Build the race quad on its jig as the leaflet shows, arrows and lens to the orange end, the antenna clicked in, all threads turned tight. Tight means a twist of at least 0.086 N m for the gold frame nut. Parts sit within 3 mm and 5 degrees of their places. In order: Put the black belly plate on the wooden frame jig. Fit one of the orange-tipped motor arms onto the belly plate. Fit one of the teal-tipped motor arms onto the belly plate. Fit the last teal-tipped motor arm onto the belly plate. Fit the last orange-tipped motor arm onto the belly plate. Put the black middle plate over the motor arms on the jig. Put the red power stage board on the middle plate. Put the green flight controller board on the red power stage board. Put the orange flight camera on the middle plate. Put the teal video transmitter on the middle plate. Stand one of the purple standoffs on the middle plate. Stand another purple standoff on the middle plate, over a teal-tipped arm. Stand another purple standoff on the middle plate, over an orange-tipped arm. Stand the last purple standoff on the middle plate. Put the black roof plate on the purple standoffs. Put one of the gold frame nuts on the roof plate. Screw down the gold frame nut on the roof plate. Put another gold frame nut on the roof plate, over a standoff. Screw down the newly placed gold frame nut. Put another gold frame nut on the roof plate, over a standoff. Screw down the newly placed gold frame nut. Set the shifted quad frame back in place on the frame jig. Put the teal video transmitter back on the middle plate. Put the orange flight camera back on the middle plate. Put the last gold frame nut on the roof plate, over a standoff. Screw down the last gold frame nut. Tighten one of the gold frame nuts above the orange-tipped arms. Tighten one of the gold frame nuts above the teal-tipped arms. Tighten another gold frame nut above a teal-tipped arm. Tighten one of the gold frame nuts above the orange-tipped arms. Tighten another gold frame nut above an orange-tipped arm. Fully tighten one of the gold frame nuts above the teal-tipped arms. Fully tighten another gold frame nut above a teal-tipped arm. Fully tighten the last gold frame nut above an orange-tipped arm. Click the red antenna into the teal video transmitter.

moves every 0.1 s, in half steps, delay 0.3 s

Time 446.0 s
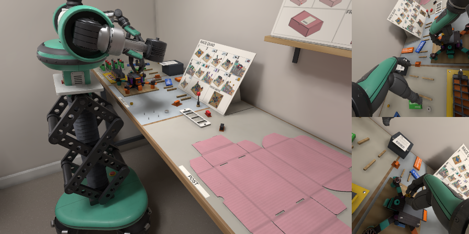C527 R443596589500600500591500542007t514535624i523557625m506558625r490543556l478542551e478551516 L433574642500600500407500538096t515512623i523399626m506394626r490460566l478461560e331529632

Rt500498500i499502500m500501500 L525520559500472500500t500491499i500510499m500511499
R501490498t500498500i500502500m500502500 L537528581500462500500t500490500i500510500m500511500
R501478498t500496500i500503500m500503500 L545534599500454500500t500487500i500511500m500512500
R508458493500498500500t500495500i500505500m500507499r500500503l500499501e512476495 L549536608501448498500t500487500i500512500m500512500
